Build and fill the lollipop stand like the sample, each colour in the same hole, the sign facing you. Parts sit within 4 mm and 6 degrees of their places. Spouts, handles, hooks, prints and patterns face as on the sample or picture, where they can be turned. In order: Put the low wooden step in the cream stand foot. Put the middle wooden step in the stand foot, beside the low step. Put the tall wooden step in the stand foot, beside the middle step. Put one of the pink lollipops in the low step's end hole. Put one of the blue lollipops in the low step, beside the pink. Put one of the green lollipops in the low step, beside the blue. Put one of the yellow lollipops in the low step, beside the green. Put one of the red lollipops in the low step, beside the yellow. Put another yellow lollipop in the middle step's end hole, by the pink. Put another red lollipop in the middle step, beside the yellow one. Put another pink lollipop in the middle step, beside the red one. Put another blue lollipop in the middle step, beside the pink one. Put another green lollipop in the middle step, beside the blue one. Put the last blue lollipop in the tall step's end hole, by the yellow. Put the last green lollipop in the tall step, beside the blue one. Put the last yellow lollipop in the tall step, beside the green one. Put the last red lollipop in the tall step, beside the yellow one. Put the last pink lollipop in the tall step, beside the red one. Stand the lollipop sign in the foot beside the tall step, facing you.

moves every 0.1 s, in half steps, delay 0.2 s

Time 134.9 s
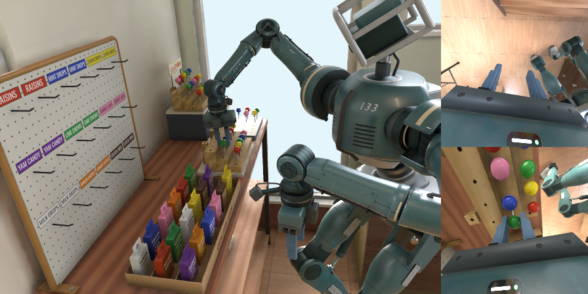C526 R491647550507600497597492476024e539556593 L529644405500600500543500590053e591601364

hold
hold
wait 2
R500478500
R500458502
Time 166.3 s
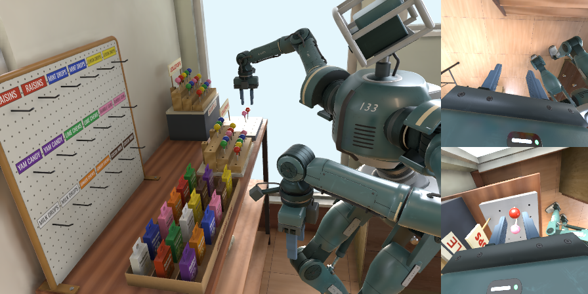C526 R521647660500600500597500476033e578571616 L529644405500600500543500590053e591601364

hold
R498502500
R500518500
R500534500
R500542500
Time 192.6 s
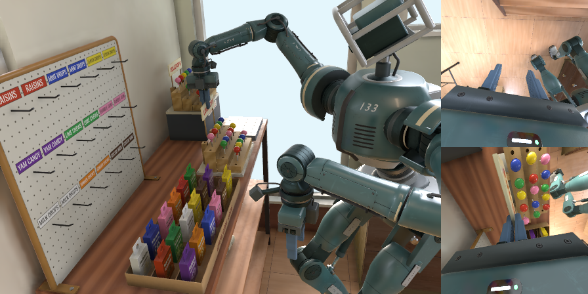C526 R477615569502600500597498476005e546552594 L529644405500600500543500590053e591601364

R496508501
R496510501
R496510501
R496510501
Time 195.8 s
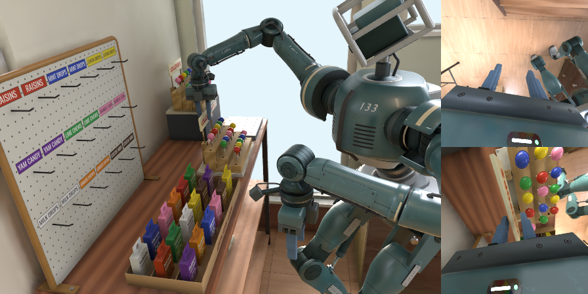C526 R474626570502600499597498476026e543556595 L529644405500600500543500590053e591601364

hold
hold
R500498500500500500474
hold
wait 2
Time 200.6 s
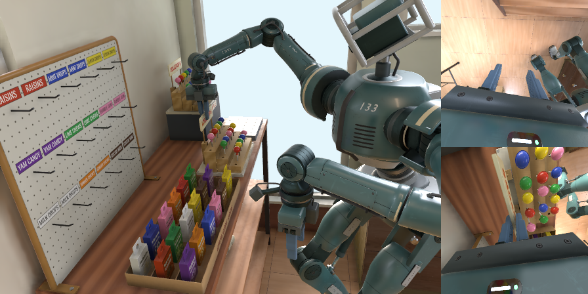C526 R475626570501600499597499476005e543556595 L529644405500600500543500590053e591601364

R500500500500500500497
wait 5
R500500500500500500521
hold
hold
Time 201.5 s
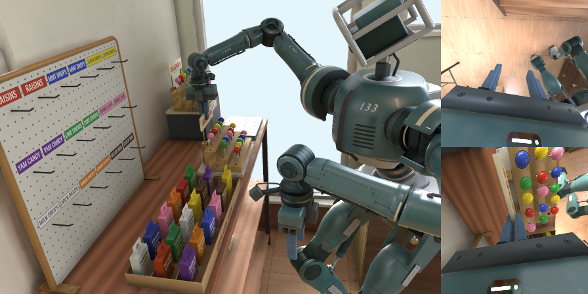C526 R475626570501600499597499476011e543556595 L529644405500600500543500590053e591601364

hold
hold
hold
hold
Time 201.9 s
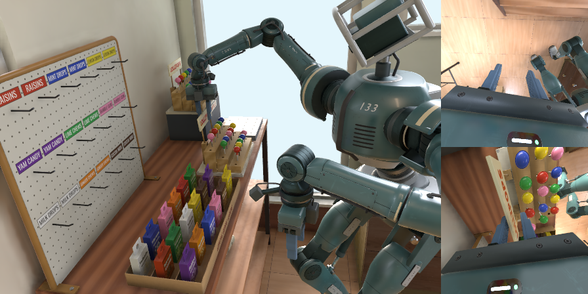C526 R475626570501600499597499476026e543556595 L529644405500600500543500590053e591601364

hold
R500500500500500500474
hold
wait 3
R500500500502500500497
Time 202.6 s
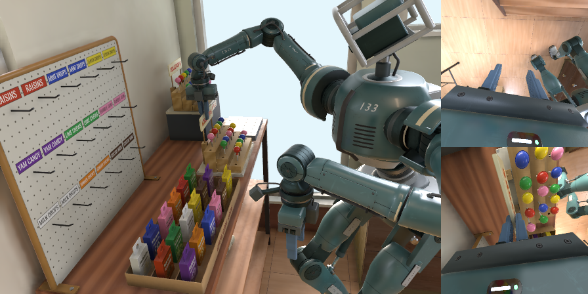C526 R475626570501600499597499476005e543556595 L529644405500600500543500590053e591601364

hold
R500500500500500500500
hold
hold
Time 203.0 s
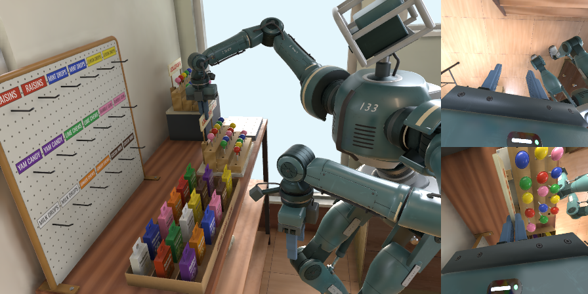C526 R475626570501600500597499476005e543556595 L529644405500600500543500590053e591601364

R500500500500500500521
hold
hold
hold
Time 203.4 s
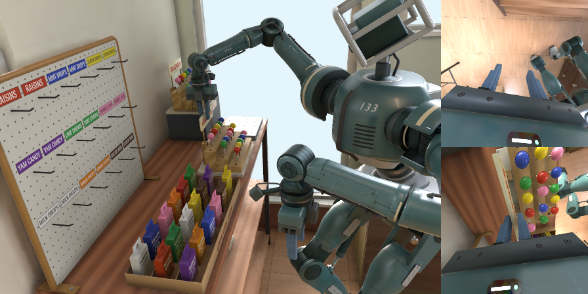C526 R475626570501600500597499476022e543556595 L529644405500600500543500590053e591601364

hold
hold
R500484500
R502466500
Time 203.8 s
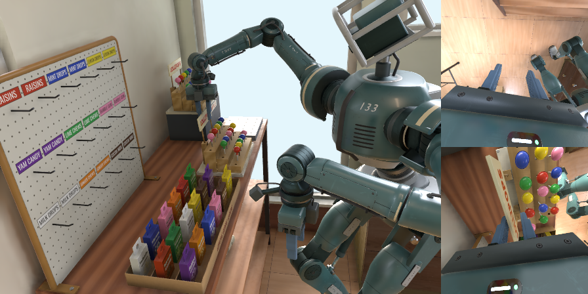C526 R475626570501600500597499476026e543556595 L529644405500600500543500590053e591601364

R506452499
R514448500
R534446500
R558446501500500500540
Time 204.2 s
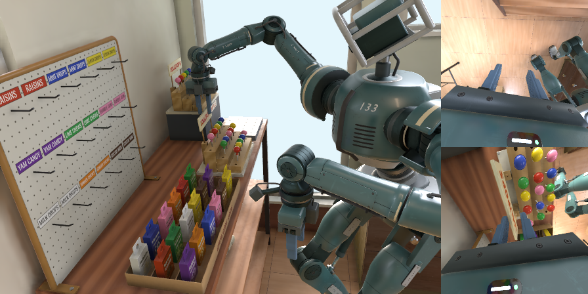C526 R476617570501600500597499476026e546553595 L529644405500600500543500590053e591601364

R577446499500500500540
R583452500500500500540e576486522
R585460500500500500540
R579468500500500500535
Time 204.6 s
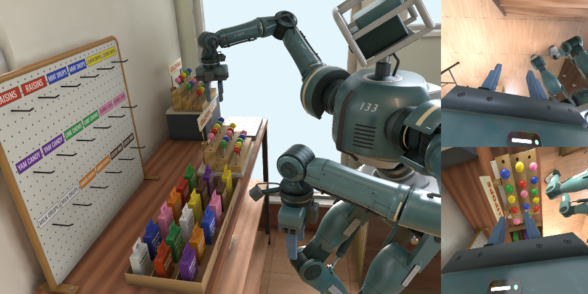C526 R493605570500600500597500476050e559551600 L529644405500600500543500590053e591601364

R561476499
R542484499
R522494501
hold
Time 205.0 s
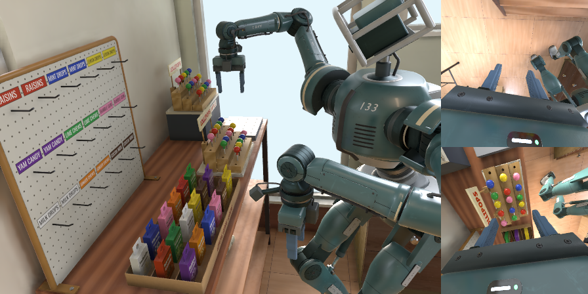C526 R504601570500600500597500476080e571551603 L529644405500600500543500590053e591601364

R500500500
hold
hold
hold
R486506500500500500460
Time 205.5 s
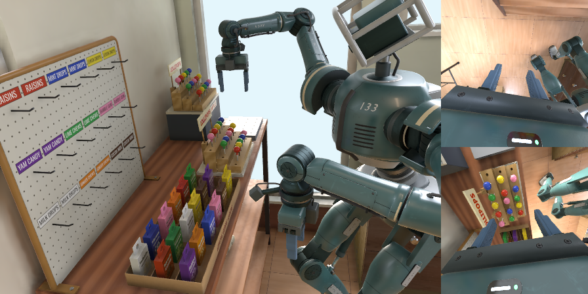C526 R505601570500600500597500476080e572551603 L529644405500600500543500590053e591601364

R470516500500500500460
R450528500500500498460
R436536500500500498465
R423542501
R419544500e429504475
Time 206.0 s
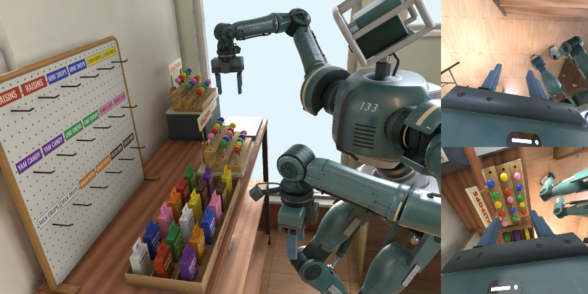C526 R497605570501600500597499476055e563551601 L529644405500600500543500590053e591601364

R421542500
R430538499500500500500
R446528499
R464518500
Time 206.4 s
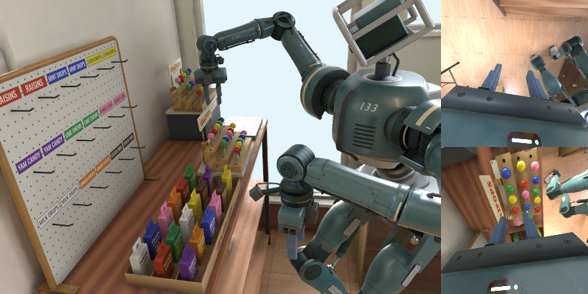C526 R479615570502600500597498476034e548553596 L529644405500600500543500590053e591601364

R482508500
hold
hold
hold
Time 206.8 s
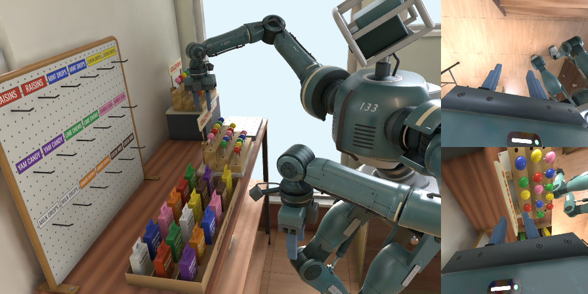C526 R474617570502600500597498477034e544554594 L529644405500600500543500590053e591601364

R500512500
R498524502
R498532502
R500532500
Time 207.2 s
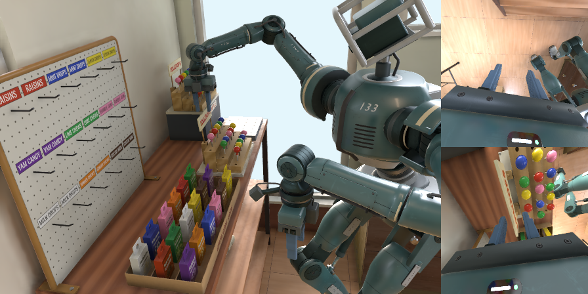C526 R474619570502600500597498477034e544554594 L529644405500600500543500590053e591601364

R500528498
R500524500
R500514500
hold
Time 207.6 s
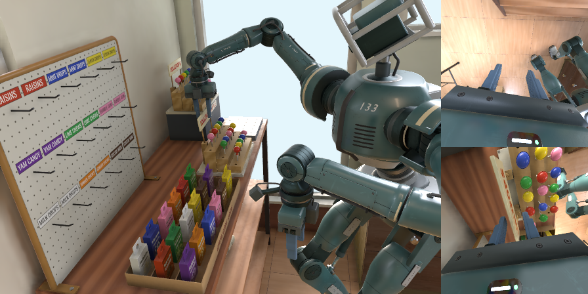C526 R474625570502600500597498476034e542556595 L529644405500600500543500590053e591601364

hold
R500500500500500500466
hold
hold
hold
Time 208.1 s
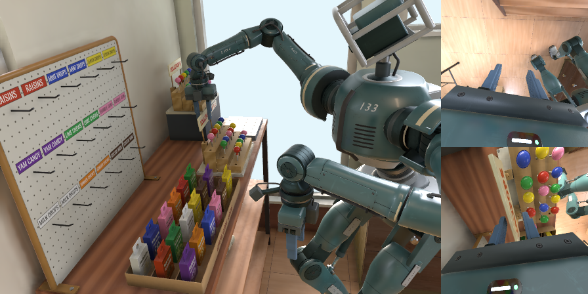C526 R474626570502600500597498476029e542556595 L529644405500600500543500590053e591601364

hold
hold
hold
hold
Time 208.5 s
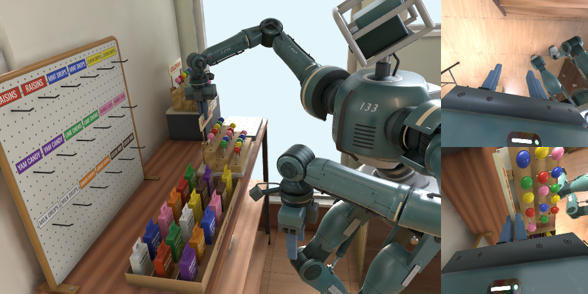C526 R474626570502600500597498476005e542556595 L529644405500600500543500590053e591601364

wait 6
R500500500500498502521
hold
hold
hold
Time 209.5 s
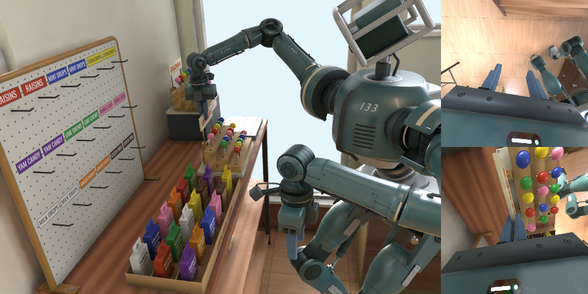C526 R474626570502600499597498477018e542556595 L529644405500600500543500590053e591601364

hold
hold
hold
hold
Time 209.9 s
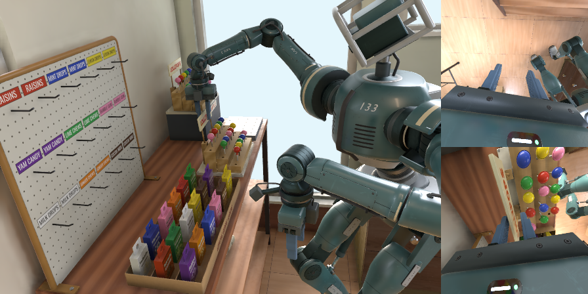C526 R474626570501600499597499477026e543556595 L529644405500600500543500590053e591601364

R500500500500502500474
hold
R500500500500500500500
hold
hold
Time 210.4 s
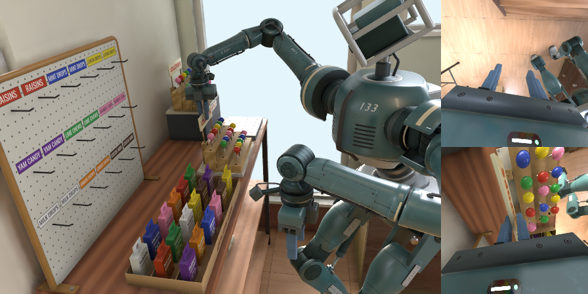C526 R474626570501600499597498476005e543556595 L529644405500600500543500590053e591601364

hold
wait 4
R498500500500500500521
hold
hold
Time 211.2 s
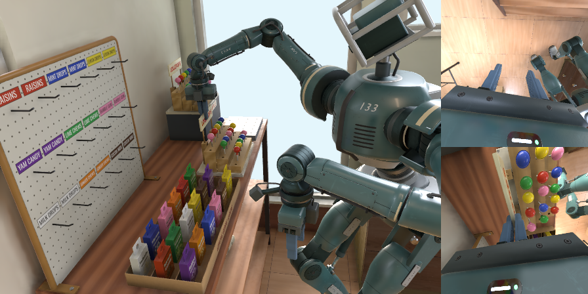C526 R474626570502600499597498476006e542556595 L529644405500600500543500590053e591601364

hold
hold
hold
hold
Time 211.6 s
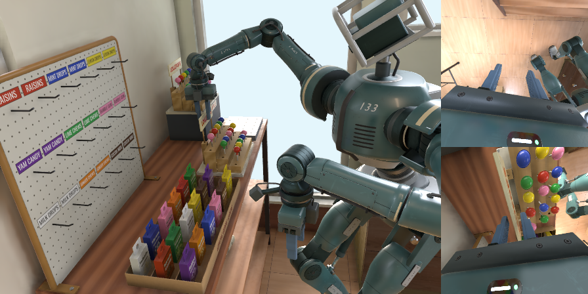C526 R474626570502600499597498477026e542556595 L529644405500600500543500590053e591601364

hold
R500484500
R502466500
R506452501
R514448500
R534446500
R559446499500500500540
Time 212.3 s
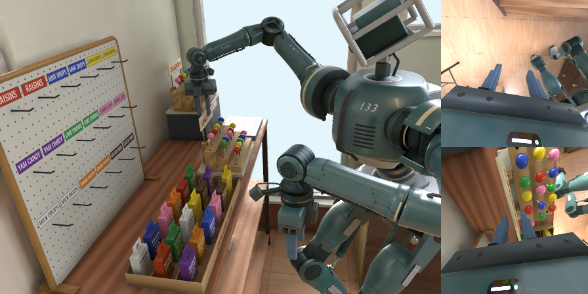C526 R475617570502600499597498477026e545554595 L529644405500600500543500590053e591601364

R577448499500500502540
R585452500502500502540e578486524
R585460500502498500540e576490520
R579466500e568496517
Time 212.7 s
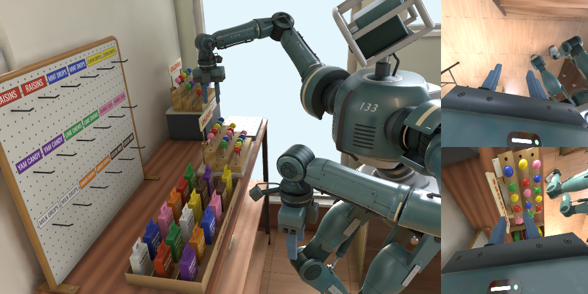C526 R490607570500600500597500476049e559551600 L529644405500600500543500590053e591601364

R560476501e553502513
R540484501e535500506
R520494498
R506498499
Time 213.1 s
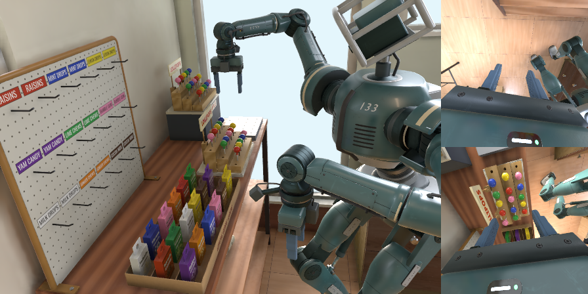C526 R503601570500600500597500477080e571551603 L529644405500600500543500590053e591601364

hold
hold
hold
hold
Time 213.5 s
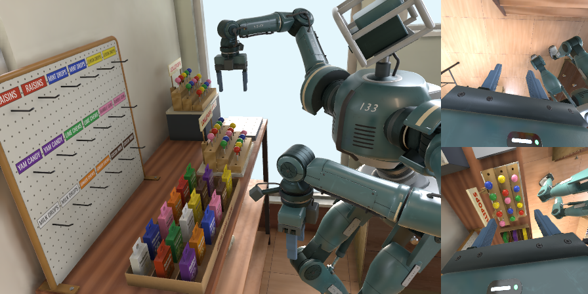C526 R504601570500600500597500477080e571551603 L529644405500600500543500590053e591601364

hold
hold
hold
hold
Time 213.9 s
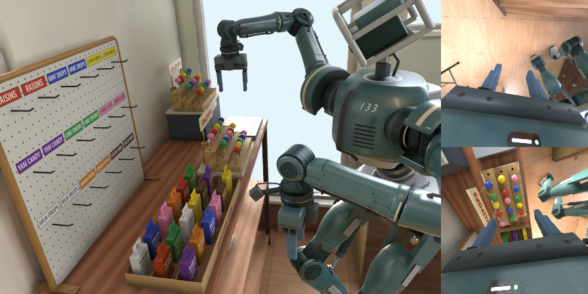C526 R504601570500600500597500477080e571551603 L529644405500600500543500590053e591601364

hold
hold
hold
hold
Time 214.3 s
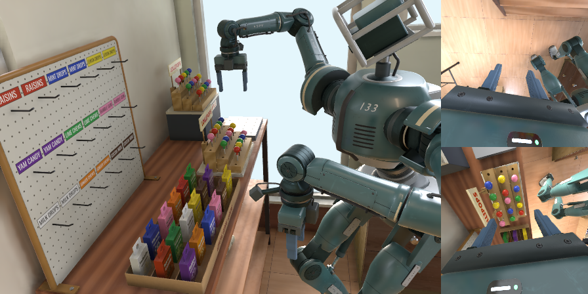C526 R504601570500600500597500477080e571551603 L529644405500600500543500590053e591601364

done
